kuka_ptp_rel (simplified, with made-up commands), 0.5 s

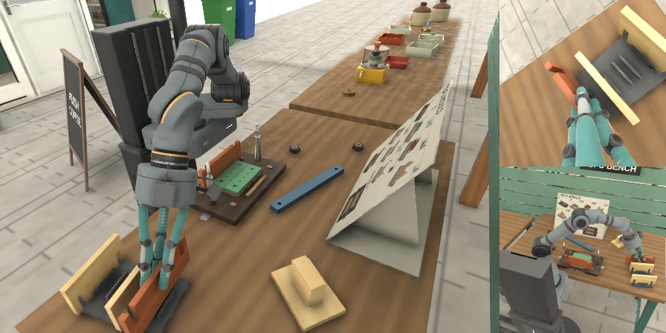R joints -34 100 44 66 -22 45 7, 409 -484 82, 11 -52 -85, -98 -20 0, 20. Torso joints 671. Base. Camera 746 -681 546, -45 69 -56, 85 52 -4

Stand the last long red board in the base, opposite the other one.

PTP_REL {A1 -16.60, A2 9.15, A3 -10.64, A4 14.30, A5 -8.58, A6 -1.16, A7 16.94}
GRIP(9.6)
